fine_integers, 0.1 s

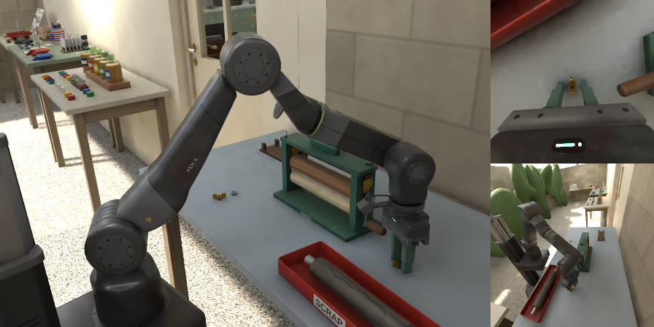R 516 -368 14, 0 0 -100, 49 87 0, 34. Base. Camera -256 -797 619, 59 71 -40, 75 -66 -6
51572,-36790,1446,8035,30338,13,3381,0,0,0

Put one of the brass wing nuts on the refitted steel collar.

51605,-36761,1393,8029,30353,3,0,2,2,0
